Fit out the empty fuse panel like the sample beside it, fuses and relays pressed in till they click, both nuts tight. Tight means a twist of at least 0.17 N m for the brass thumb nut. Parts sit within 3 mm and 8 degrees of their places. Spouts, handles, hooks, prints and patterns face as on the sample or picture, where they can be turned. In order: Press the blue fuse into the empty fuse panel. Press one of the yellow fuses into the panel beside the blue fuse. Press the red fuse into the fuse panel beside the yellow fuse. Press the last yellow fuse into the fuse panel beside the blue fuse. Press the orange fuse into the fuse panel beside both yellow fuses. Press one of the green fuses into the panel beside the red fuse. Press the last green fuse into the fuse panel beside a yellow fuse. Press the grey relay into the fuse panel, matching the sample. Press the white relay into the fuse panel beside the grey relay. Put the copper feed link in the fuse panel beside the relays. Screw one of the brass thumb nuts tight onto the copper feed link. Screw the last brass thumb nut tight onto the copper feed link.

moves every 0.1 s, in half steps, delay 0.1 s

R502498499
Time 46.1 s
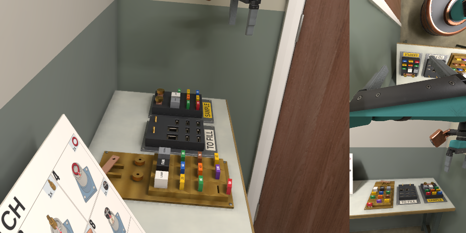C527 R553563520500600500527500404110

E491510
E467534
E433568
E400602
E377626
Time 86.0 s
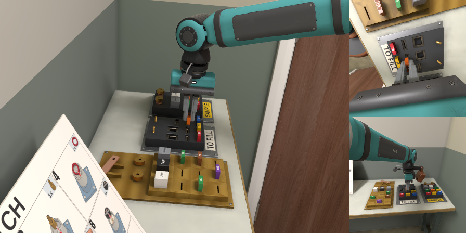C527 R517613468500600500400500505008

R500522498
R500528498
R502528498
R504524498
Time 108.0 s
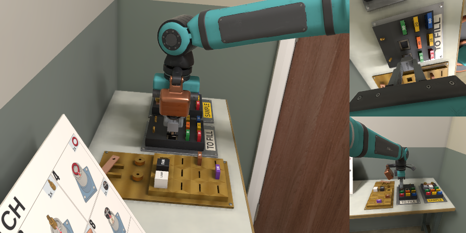C527 R507613457500600500600500496027

R502526498
R502524498
R502522498
R502522498
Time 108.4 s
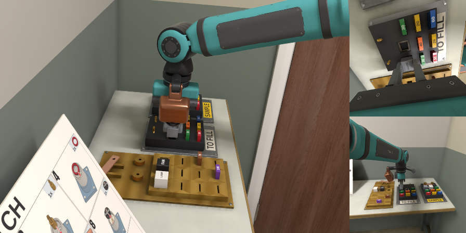C527 R507617457500600500600500496027

R502526498
R502528498
R502532498
R502532498
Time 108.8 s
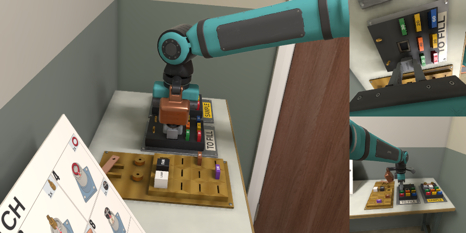C527 R507618457500600500600500496027

hold
R502526500
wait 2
R502510500
R502500500500500500510
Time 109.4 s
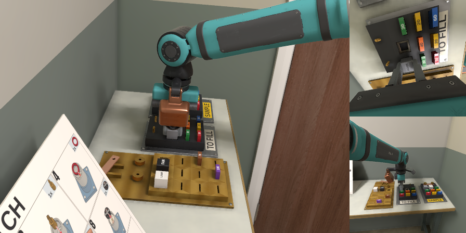C527 R507619457500600500600500496027

R502498500
hold
hold
R504492498
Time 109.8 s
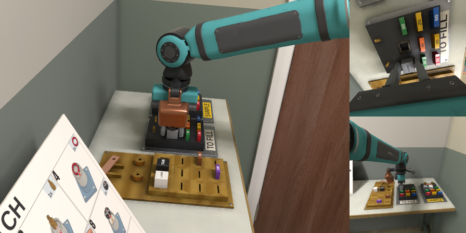C527 R507620457500600500600500496037

R502482498
R502472500
R502464500
R502466500
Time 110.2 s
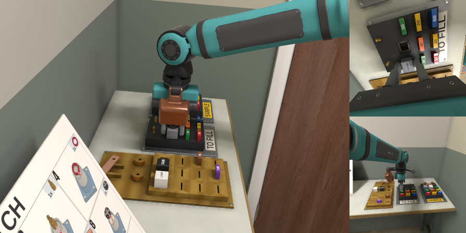C527 R507618457500600500600500496037

R502474500
R502484500
hold
hold
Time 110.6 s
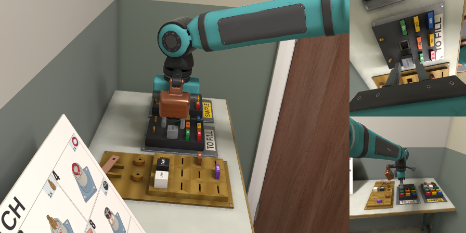C527 R507614458500600500600500496037

hold
R502498498500500500475
hold
hold
hold
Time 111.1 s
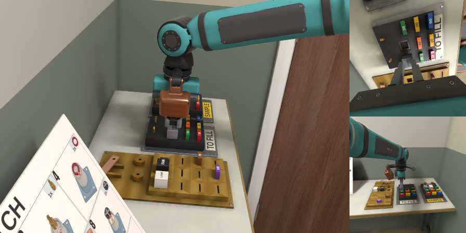C527 R507614458500600500600500496012

R502502500
R502510500
R502518500
R502522498
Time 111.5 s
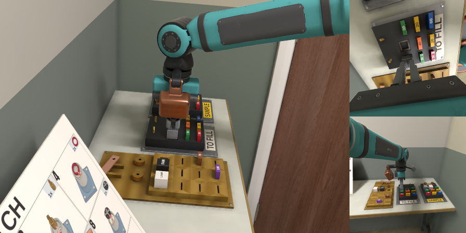C527 R507615458500600500600500496012

R504524498
R504532498
R502540498
R502546498
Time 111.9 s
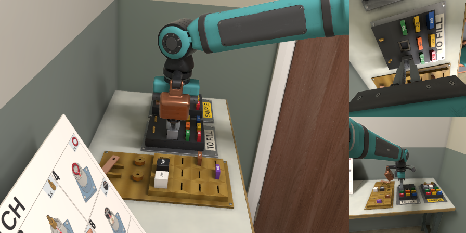C527 R507615458500600501600500496012

R502548498
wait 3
R504518498
R504498498
R502482492
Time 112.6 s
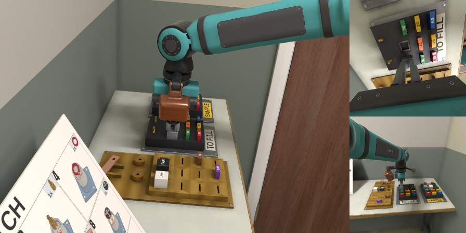C527 R507616458500600500600500495012

R501470480
R498466450
R494474420500500502526
R489488390
